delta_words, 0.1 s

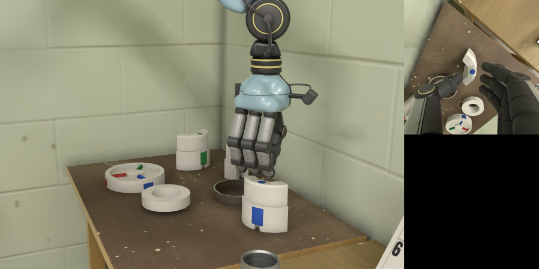R 122 280 906, 0 100 0, -57 0 -82, 37, tips 0 -31 176, 30 29 178, 0 29 178, -30 29 178. Camera 1206, 0 24 97, 100 0 0

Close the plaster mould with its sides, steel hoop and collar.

R left 1 down 19 near 1 open 1t500500500i500500500m500500500r500500500
